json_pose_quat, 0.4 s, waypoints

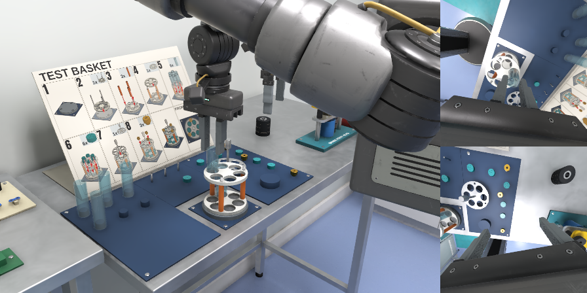R 450 -210 145, 0 0 -100, 21 -98 0, 104. L 444 69 127, 0 1 -100, 100 3 0, 25. Base. Camera -13 726 492, 51 -76 -42, -83 -56 1
{"right": {"position": [0.450, -0.210, 0.145], "rotation": [0.002, -0.994, -0.105, 0.001], "gripper": 0.104}, "left": {"position": [0.444, 0.069, 0.127], "rotation": [0.002, -0.695, -0.719, -0.002], "gripper": 0.025}, "base": [0.000, 0.000, 0.000]}

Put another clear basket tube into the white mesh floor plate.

{"right": {"position": [0.450, -0.210, 0.144], "rotation": [0.000, -0.994, -0.106, 0.005]}, "left": {"position": [0.444, 0.070, 0.085], "rotation": [0.001, -0.698, -0.716, 0.002], "gripper": 0.021}, "base": [0.001, 0.000, 0.001]}
